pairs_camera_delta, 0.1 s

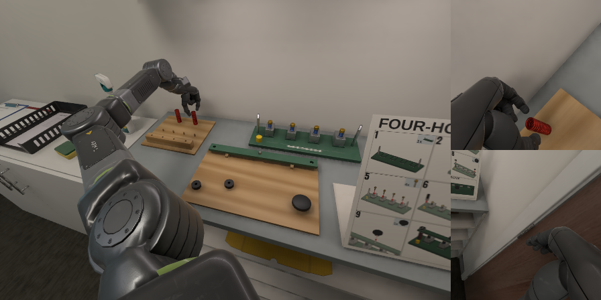R 461 281 -97, 7 75 66, 88 -36 31, 96, tips 15 -12 123, 21 106 124, 4 106 125, -13 107 122, -28 104 102. L -135 -165 831, 7 75 66, -56 58 -59, 20, tips 15 -22 124, 15 -71 126, 7 -43 74, -10 -40 66, -22 -39 59. Base. Head 62 39. Camera 492, -7 -75 -66

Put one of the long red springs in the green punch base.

R: position x=+0 y=+0 z=+0 rotation rx=+0.0 ry=+0.0 rz=+0.0 | L: position x=+1 y=+5 z=+5 grip=-11 thumb thumb_x=+0 thumb_y=-6 thumb_z=+0 index index_x=+0 index_y=+7 index_z=+0 middle middle_x=+0 middle_y=+0 middle_z=+0 ring ring_x=+0 ring_y=+0 ring_z=+0 little little_x=+0 little_y=+0 little_z=-1 | base forward=+0 left=+0 turn_left=+0.0 | head pan=-0.2 tilt=+0.0
